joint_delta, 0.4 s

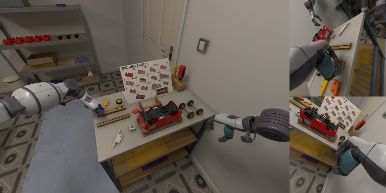R joints 117 88 -118 129 53 -39 36, 535 -362 119, 0 0 -100, 94 35 0, 48, tips 21 24 153, 34 92 154, 9 92 155. L joints 88 53 -84 70 127 -69 -114, 744 339 25, 21 -16 -97, 37 93 -8, 0, tips 24 -46 133, 27 -69 136, 9 -55 82. Torso joints 489. Base. Camera 194 2 663, 76 2 -66, 2 -100 0

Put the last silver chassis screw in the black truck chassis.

R500500500500500500500501t500501500 L508507506513496493514500t501497499i501503498m500500501 B500500500
